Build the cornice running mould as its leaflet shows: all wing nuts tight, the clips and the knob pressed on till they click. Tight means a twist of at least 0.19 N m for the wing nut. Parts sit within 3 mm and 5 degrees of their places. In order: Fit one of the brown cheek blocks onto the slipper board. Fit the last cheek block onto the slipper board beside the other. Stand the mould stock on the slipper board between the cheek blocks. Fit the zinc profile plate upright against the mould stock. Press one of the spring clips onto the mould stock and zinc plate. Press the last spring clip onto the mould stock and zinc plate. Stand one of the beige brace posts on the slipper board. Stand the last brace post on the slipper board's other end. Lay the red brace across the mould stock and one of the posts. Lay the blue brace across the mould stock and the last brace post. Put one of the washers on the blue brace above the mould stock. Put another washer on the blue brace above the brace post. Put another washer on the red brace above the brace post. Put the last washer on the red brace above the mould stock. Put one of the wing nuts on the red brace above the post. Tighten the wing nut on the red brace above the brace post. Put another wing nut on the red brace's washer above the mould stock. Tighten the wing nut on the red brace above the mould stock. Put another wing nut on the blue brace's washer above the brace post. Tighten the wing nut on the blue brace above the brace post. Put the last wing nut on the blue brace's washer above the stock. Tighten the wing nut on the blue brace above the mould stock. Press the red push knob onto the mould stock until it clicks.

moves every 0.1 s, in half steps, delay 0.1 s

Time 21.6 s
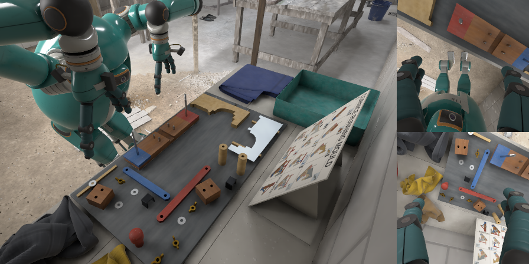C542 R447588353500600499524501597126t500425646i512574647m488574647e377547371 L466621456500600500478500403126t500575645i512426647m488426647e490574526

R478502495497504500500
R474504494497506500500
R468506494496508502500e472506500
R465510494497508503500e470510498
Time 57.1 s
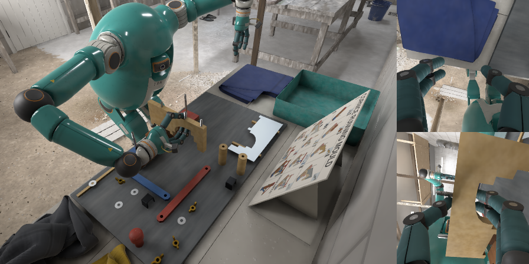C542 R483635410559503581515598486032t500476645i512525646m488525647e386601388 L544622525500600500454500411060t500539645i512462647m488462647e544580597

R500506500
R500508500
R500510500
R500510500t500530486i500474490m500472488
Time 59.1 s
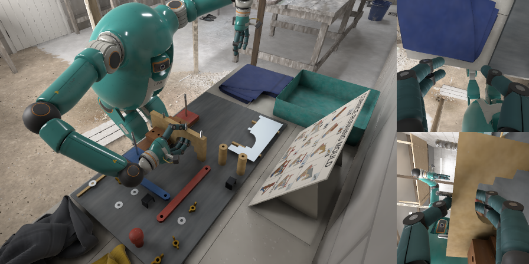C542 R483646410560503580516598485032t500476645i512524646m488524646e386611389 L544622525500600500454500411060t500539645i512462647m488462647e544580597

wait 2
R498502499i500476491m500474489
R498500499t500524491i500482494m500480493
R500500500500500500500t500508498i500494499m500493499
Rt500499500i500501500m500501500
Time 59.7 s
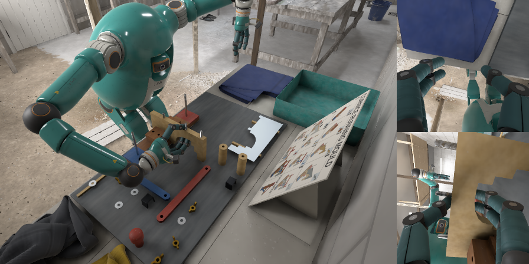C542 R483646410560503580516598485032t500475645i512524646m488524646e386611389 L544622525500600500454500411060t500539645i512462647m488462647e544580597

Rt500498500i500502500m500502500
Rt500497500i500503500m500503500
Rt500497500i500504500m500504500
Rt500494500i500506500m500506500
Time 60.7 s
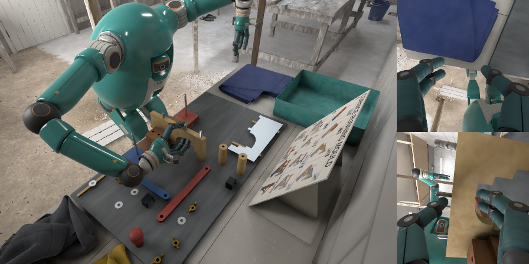C542 R483646410560503580516598485049t500466645i512532646m488532646e386611389 L544622525500600500454500411060t500539645i512462647m488462647e544580597

R478496471e500478497
R479476469e496470499
R485452477497496500500e498460499
R490434484492480501500
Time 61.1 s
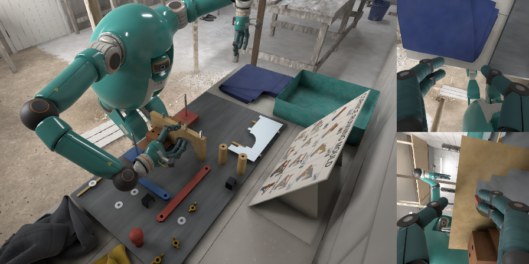C542 R480642405560503580516598485049t500466645i512533646m488533646e385604388 L544622525500600500454500411060t500539645i512462647m488462647e544581597

R494426485483462499500
R497440485473450501500
R496464483466444503500
R494478485458446504500
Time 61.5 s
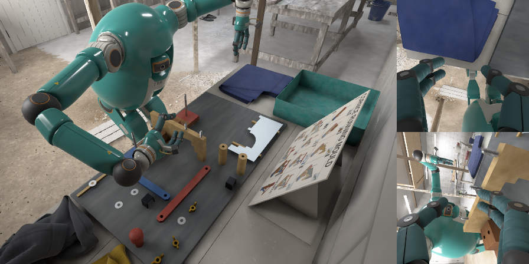C542 R477629402534517592521594474049t500466645i512533646m488533646e397605385 L544622525500600500454500411060t500539645i512462647m488462647e544581597

R495482488451448503500
R495482488443454502500
R493482489439462504500
R491482489435468500500e520448498
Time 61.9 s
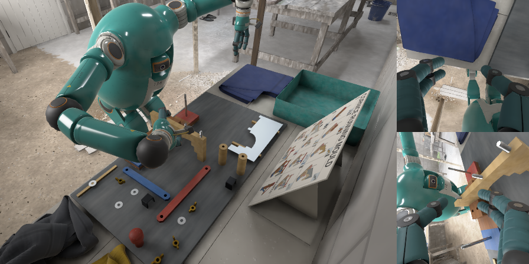C542 R475626399500553585532580449049t500466645i512533646m488533646e410602384 L544622525500600500454500411060t500539645i512462647m488462647e544581597

R491484489432474497500e499438502
R488484490430482496500e483444504
R489486491431488492500e471452507
R489486491434494489500e460450511
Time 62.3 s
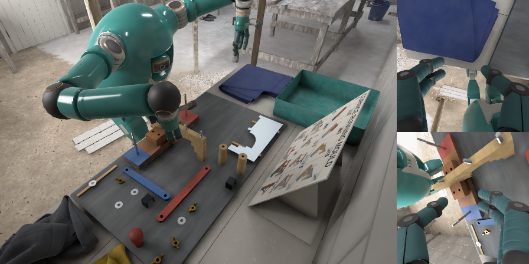C542 R472623395490588546544545422049t500466645i512533646m488533646e407590384 L544622525500600500454500411060t500539645i512462647m488462647e544581597

R490490494439498485500e454452514
R490496497452502486500
R493500496465502489500
R497500497481502495500
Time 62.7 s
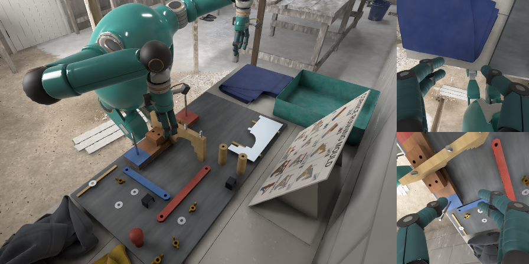C542 R470622393499600505547505412049t500466645i512533646m488533646e398581387 L544622525500600500454500411060t500539645i512462647m488462647e544581597

hold
hold
hold
Rm500501500
Rt500494502i500505502m500505502
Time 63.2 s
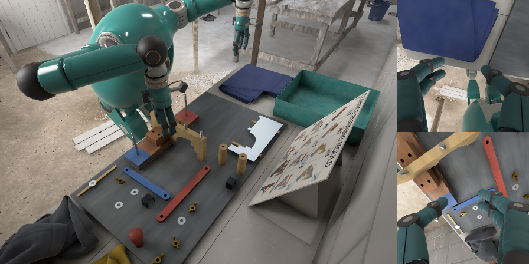C542 R470622393500600500547500412049t500466645i512533646m488533646e398581388 L544622525500600500454500411060t500539645i512462647m488462647e544581597

Rt500482504i500518503m500518503
Rt500471503i500527502m500527502
Rt500467500i500535499m500535499
Rt500477497i500526497m500526497
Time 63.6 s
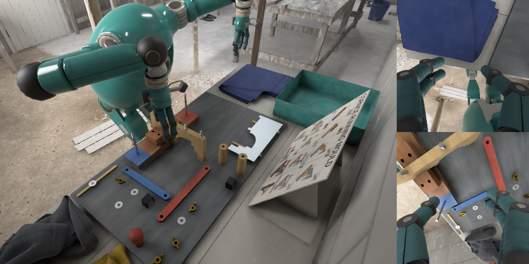C542 R470622393500600500547500412101t500440649i512558650m488558650e398581388 L544622525500600500454500411060t500539645i512462647m488462647e544581597

Rt500484496i500516497m500516497
hold
hold
R516500503500514500500t500503500i500497500m500497500
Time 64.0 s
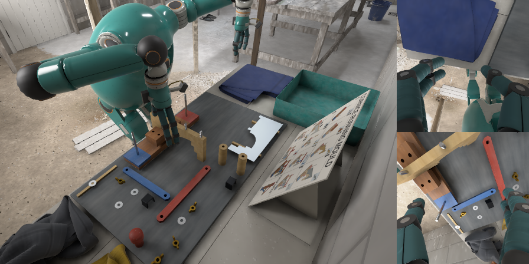C542 R470622393500600500547500412126t500424645i512573647m488574647e398581388 L544622525500600500454500411060t500539645i512462647m488462647e544581597

R533498507500530500500t500513500i500488500m500488500
R552500513500548500500
R565504516499562502500t500511499i500489499m500490499
R575508519499570502500t500507499i500490499m500490499e583520494 Le500502500
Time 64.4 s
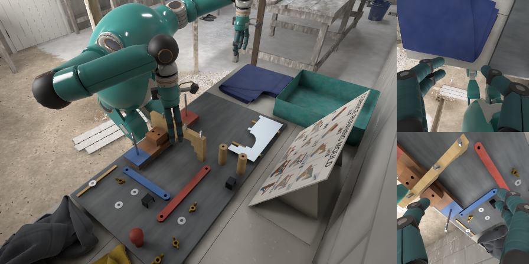C542 R481622395500600500514500401107t500437646i512561647m488561647e411588384 L544622525500600500454500411060t500539645i512462647m488462647e544581597

R580510520498574499500t500506500i500489500m500489500e577498502 Le497494503
R580508520498574499500t500505500i500488500m500488500e574494505
R578508519498576499500t500506500i500487497m500487498e576492509
R580510520500576500500t500507500i500488494m500488495e575500513
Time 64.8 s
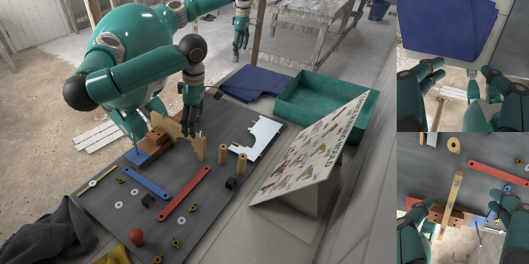C542 R498624399500600500459500409086t500444646i512547646m488548646e428588385 L544622525500600500454500411060t500539645i512462647m488462647e544580597

R580510520500576500500t500508500i500487488m500487489e574492518
R578514519498576499500t500509500i500490487m500489486e573490522
R578522519497576500500t500509496i500496493m500496493e573504525
R580536520498576499500t500509492i500498495m500497494e573512528
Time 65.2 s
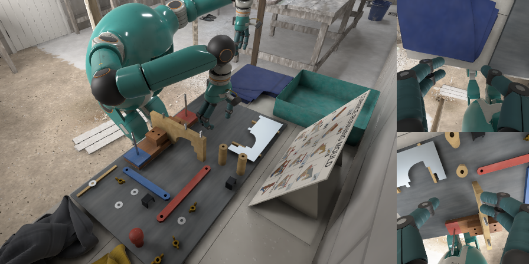C542 R516627403499600500416500446061t500454645i512533633m488533633e445587390 L544622525500600500454500411060t500539645i512462647m488462647e544580597

R580548520498576499500t500510489e571520531
R578552519498576499500t500507490
R578560519498576499500
R578560519498574499500t500502496
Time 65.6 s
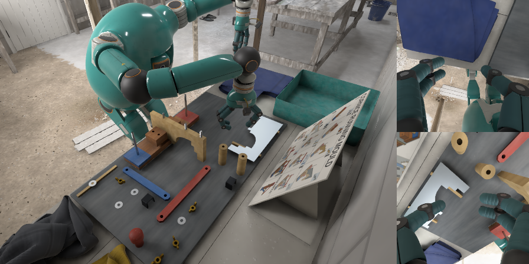C542 R533639408499600500400499501050t500465633i512532631m488532631e461592398 L544622525500600500454500411060t500539645i512462647m488462647e544580597

R578558519498574499500t500502499i500499500m500499500
R574556518498572499500t500503502i500496499m500497499
R567552517497564497500t500501499i500500499m500501500
R545548512497544497500t500500498i500501500m500501500
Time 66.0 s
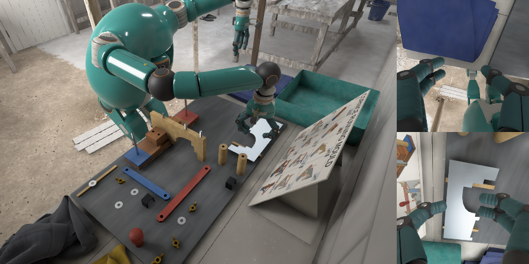C542 R549651412499600500415499552046t500467633i512530630m488530630e475598411 L544622525500600500454500411060t500539645i512462647m488462647e544580597

R525542505498522499500t500500497
R507526501500508500500
hold
hold
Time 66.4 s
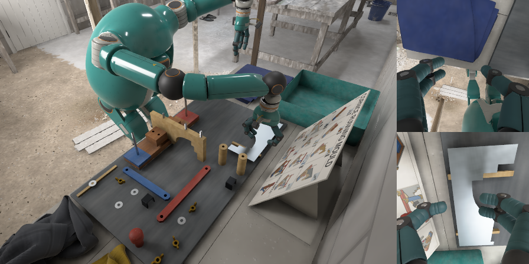C542 R553657412499600500420500561048t500467630i512532631m488532631e478601414 L544622525500600500454500411060t500539645i512462647m488462647e544580597

hold
hold
R501514498
R500528497
R498532499
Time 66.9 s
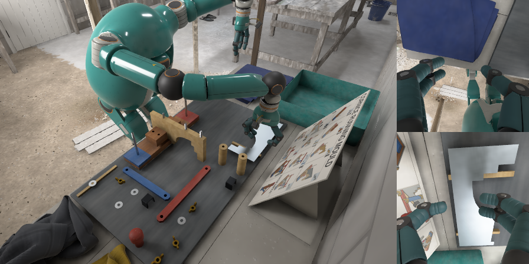C542 R553659412500600500420500560048t500467630i512532631m488532631e478602414 L544622525500600500454500411060t500539645i512462647m488462647e544580597

R498530499
R500530500
R500526500
R500516500
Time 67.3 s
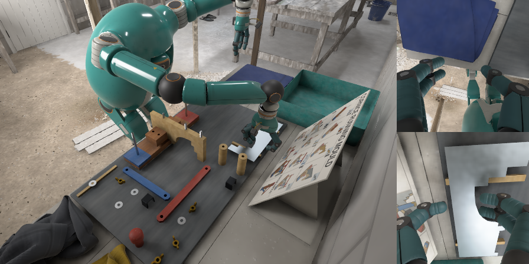C542 R552666412499600500420500560048t500467630i512532631m488532631e478605415 L544622525500600500454500411060t500539645i512462647m488462647e544580597

hold
hold
Rt500503500i500496500m500496500
Rt500504500i500495500m500495500
Rm500495500
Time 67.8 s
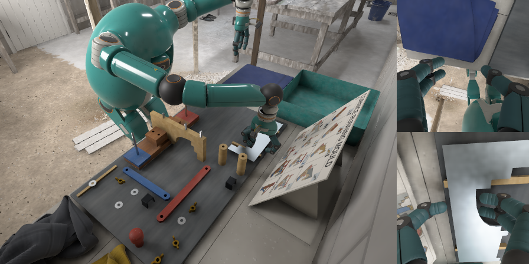C542 R552667412500600500420500560045t500468630i512531631m488530631e478606415 L544622525500600500454500411060t500539645i512462647m488462647e544580597

R500500500t500506500i500495500m500500499
Ri500495500m500501500
Rt500504500i500495500
Rt500498500i500495500
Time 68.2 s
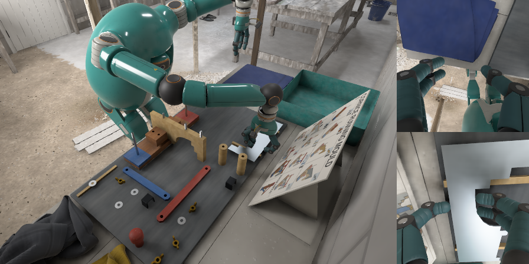C542 R552667412500600500420500560036t500474630i512525631m488529631e478606415 L544622525500600500454500411060t500539645i512462647m488462647e544580597

Rt500501498i500497499m500496499
Rt500510495i500491496m500490497
Rt500518491i500487493m500484494
Rt500513494i500489495m500489496
Rt500512495i500490496m500490497
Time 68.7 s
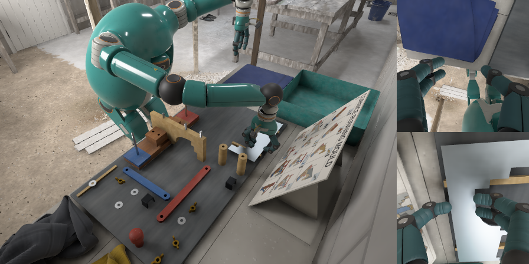C542 R552667412500600500420500560033t500475629i512523630m488527630e478606415 L544622525500600500454500411060t500539645i512462647m488462647e544580597

Rt500509496i500492497m500493498
Rt500507498i500494499m500495499
Rt500504498i500496499m500497499
Rt500502500i500498500m500498500
hold
hold
R500502500t500502499
R500500500
hold
hold
R500498500
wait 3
R500496500
hold
hold
R500496500
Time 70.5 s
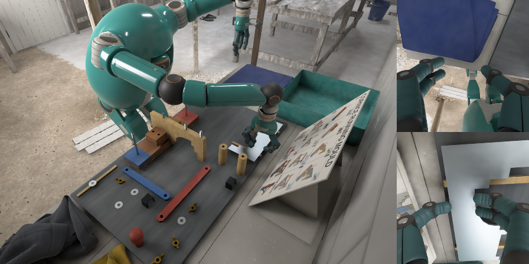C542 R552666412499600500420500560033t500474629i512523631m488527630e478605414 L544622525500600500454500411060t500539645i512462647m488462647e544580597

hold
hold
R500496500
hold
hold
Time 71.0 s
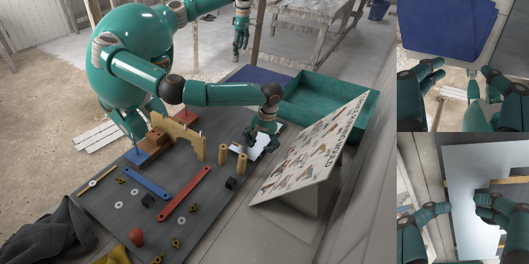C542 R552666412500600500420500560033t500474629i512523631m488527631e478605414 L544622525500600500454500411060t500539645i512462647m488462647e544580597

hold
R500496500
hold
R500496500
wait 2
R508496499497496497500
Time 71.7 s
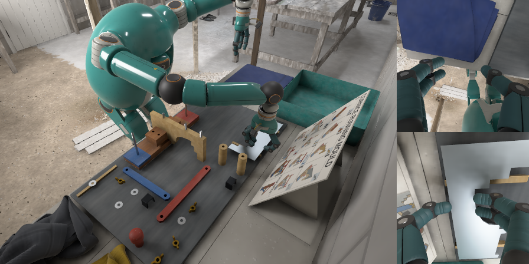C542 R552665412499600500420500560033t500474629i512523631m488527631e478605414 L544622525500600500454500411060t500539645i512462647m488462647e544580597

R514494499493490496500
R523490501490484494500i500498499m500498498
R528486500486482491500
R533478501483478489500
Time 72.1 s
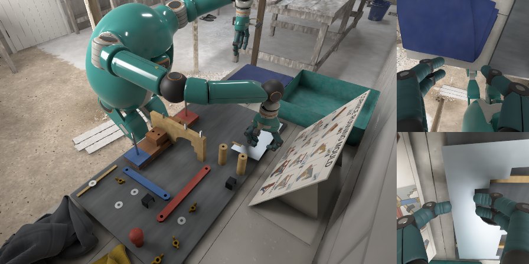C542 R556664411503600493415506553033t500474629i512523631m488527631e480603417 L544622525500600500454500411060t500539645i512462647m488462647e544580597

R537474502481476489500t500503499i500497499m500497499
R537476505482476487500
R535474508483476486500
R532472511483474486500t500501500i500498500m500497499
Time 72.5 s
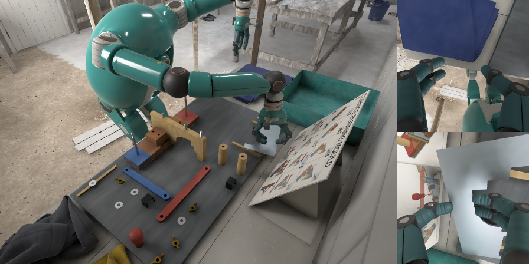C542 R564659412515597481409521535028t500478628i512521630m488526631e481601418 L544622525500600500454500411060t500539645i512462647m488462647e544580597

R532470514484474484500t500502500i500497500m500496499
R530470514486474483500i500497499m500496498
R528470516486476483500t500503499i500496499m500495498
R524472518486476483500t500504499i500496499m500495498
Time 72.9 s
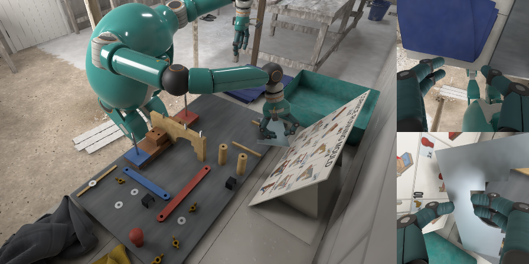C542 R572653414531592474407535514025t500479628i512519630m488524631e480598417 L544622525500600500454500411060t500539645i512462647m488462647e544580597

R517480514490482487500t500504499i500496499m500494498
R506490505497492495500t500504499i500496499m500494498
Rt500504499i500496499m500494498
Rt500504499i500496499m500495498
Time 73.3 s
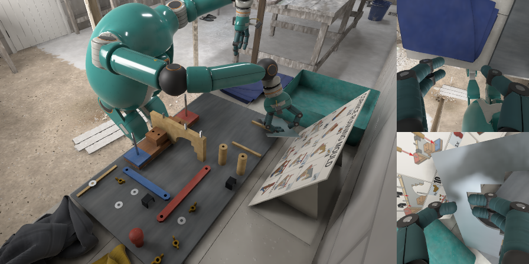C542 R575649417540587472409542502016t500484627i512514629m488519629e479597415 L544622525500600500454500411060t500539645i512462647m488462647e544580597

Rt500504499i500496499m500495499
R500500500500500500500t500501503i500498502m500497502
Rt500501503i500498502m500498502
Rt500501503i500498502m500497502
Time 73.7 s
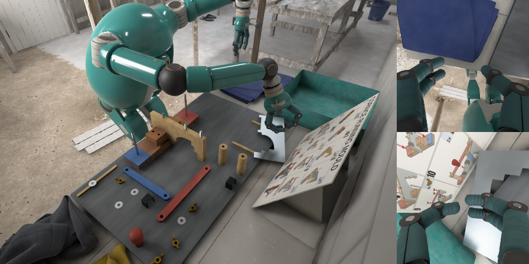C542 R575649417540587472409542502008t500487629i512511630m488514630e479597415 L544622525500600500454500411060t500539645i512462647m488462647e544580597

Rt500503501i500496501m500496501
Rt500504500i500496500m500495500
Rt500504500i500495500m500495500
Rt500497500i500504500m500502500
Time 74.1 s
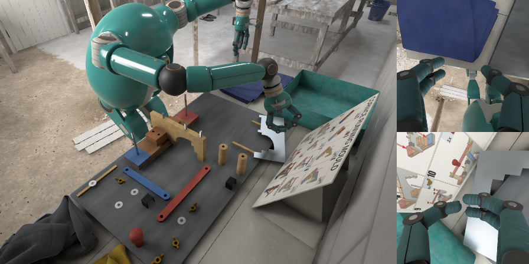C542 R575649417540587472409542502000t500491629i512507630m488509631e479597415 L544622525500600500454500411060t500539645i512462647m488462647e544580597

R502498501505510497500t500487501i500514500m500512500
R505496504514524493500t500479500i500522500m500519500
R508496506522538490500t500477504i500528508m500526508
R509500508529550488500t500480509i500522510m500521510
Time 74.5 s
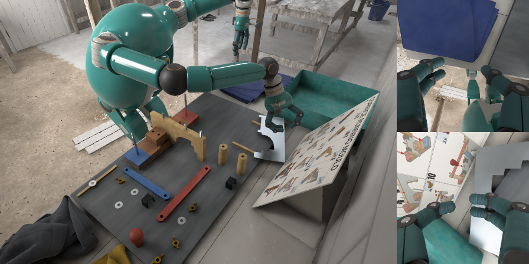C542 R576648418540588474413545521035t500473631i512525632m488525632e480598416 L544622525500600500454500411060t500539645i512462647m488462647e544580597

R509504508534560487500t500487509
R511504509536564486500i500506504m500506504
R511504509536564486500
R512504510536566486500i500501501m500501501
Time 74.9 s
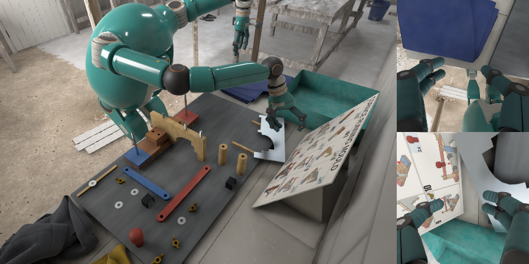C542 R578649420538590480440541568062t500460640i512539641m488540641e482600420 L544622525500600500454500411060t500539645i512462647m488462647e544580597

R514506509536566488500
R512508510536566488500
R511510509536568488500t500499500
R511510509535568490500
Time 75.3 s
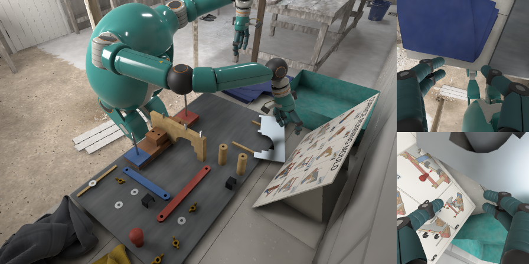C542 R581651422538592486486521597063t500460640i512540641m488540641e485602424 L544622525500600500454500411060t500539645i512462647m488462647e544580597

R511512509533564491500
R511512509531560492500
R506518505524546494500
R505524504515530494500
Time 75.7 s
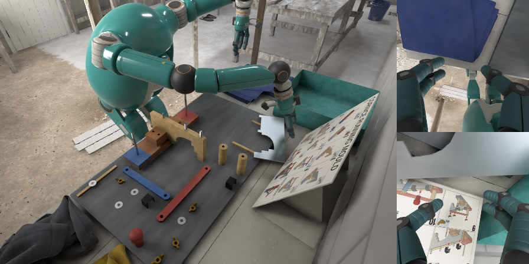C542 R583654424538592491529498596064t500459640i512540641m488540641e486604427 L544622525500600500454500411060t500539645i512462647m488462647e544580597

R502518501507514498500
R500506500503504500500
R500500500
hold
R500502500
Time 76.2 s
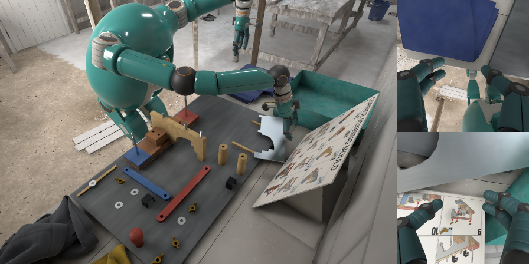C542 R583656424538592492536494593064t500459640i512540641m488540641e486605427 L544622525500600500454500411060t500539645i512462647m488462647e544580597

R501512498
R501526498
R503532500501498498500
R503532500
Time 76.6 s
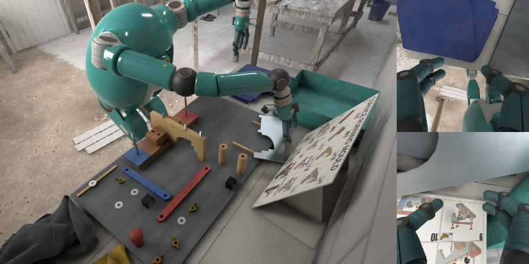C542 R584661424538592492535494593064t500459640i512540641m488540641e486608428 L544622525500600500454500411060t500539645i512462647m488462647e544580597

R497526500502500501500
R490518505
R485508508
R482502509500500503500
